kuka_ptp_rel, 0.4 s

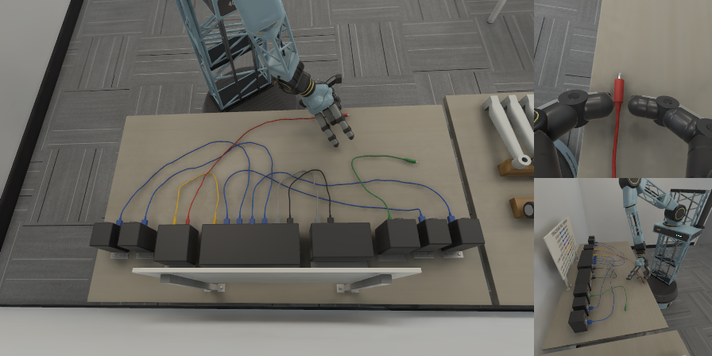R joints 23 59 18 135 -44 -37 52, 556 118 30, 39 55 -74, 87 -49 9, 13, tips 0 -21 157, 30 123 158, 0 15 159, -30 124 157. Torso joints 569. Base. Camera 992 -383 976, -36 14 -92, 53 85 -7

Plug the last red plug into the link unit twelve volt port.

PTP_REL {A1 -1.95, A2 2.62, A3 -1.44, A4 -1.74, A5 0.50, A6 -1.57, A7 -0.26}
GRIP(14.6)
SET_index({index_x 0.0, index_y 1.0, index_z -0.9})
SET_middle({middle_x 0.0, middle_y 2.7, middle_z 1.4})
SET_ring({ring_x 0.0, ring_y 1.2, ring_z -1.4})
